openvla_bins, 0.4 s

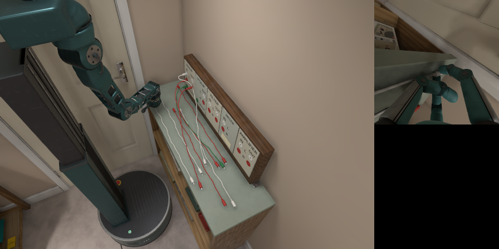R -234 -165 1450, -28 -14 95, -26 -94 -21, 21, tips 0 30 106, 12 7 152, -11 6 151. Base. Camera 1864, -2 -64 -77

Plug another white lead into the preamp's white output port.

128 122 120 128 128 128 10 128 128 128 128 128 128 128 128 128 128 128 128
